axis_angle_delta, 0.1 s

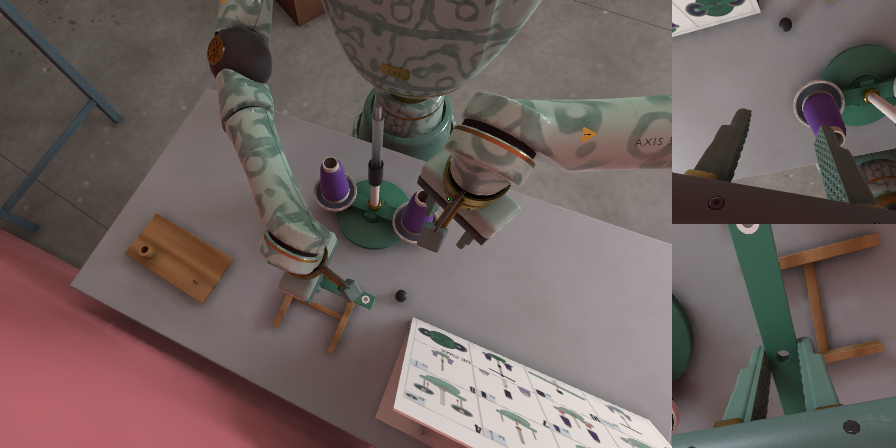R 560 15 95, 0 3 -100, 100 -1 0, 23. L 439 186 245, 1 -1 -100, -46 -89 0, 54. Base. Camera 666 153 748, -31 -22 -93, -41 91 -8

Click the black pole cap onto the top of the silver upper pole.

right position: 0.0 0.0 0.1; gripper: 0.0
left position: 0.0 -3.9 -2.3; rotation: 0.00 0.01 -1.00 14.2
base: 0.0 0.0 0.0
